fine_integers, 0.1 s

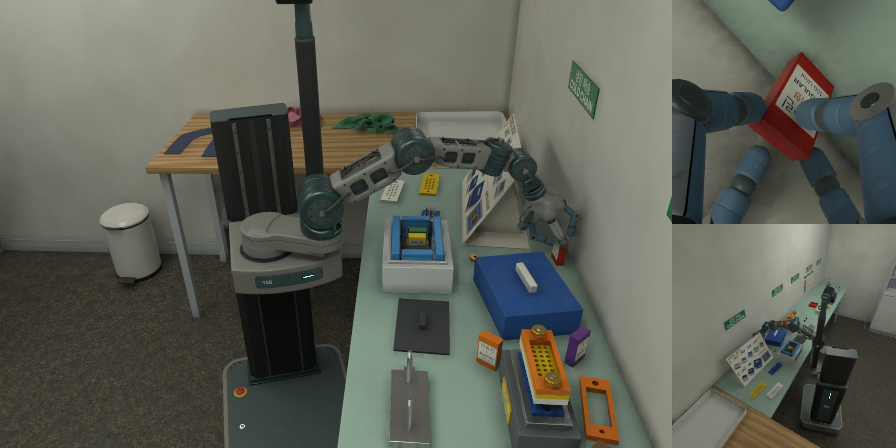R 215 793 933, 11 50 -86, -98 21 0, 44, tips 0 -31 157, 25 0 155, 0 32 157, -28 0 156. Base. Camera 1384 -17 1789, -85 14 -52, 19 98 -5
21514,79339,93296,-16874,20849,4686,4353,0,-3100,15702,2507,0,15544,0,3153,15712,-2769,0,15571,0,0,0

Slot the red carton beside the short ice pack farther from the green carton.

21540,79272,94119,-16872,20846,4688,2781,0,-2206,15380,1628,0,15196,0,1739,15172,-1980,0,15250,-2,0,-3
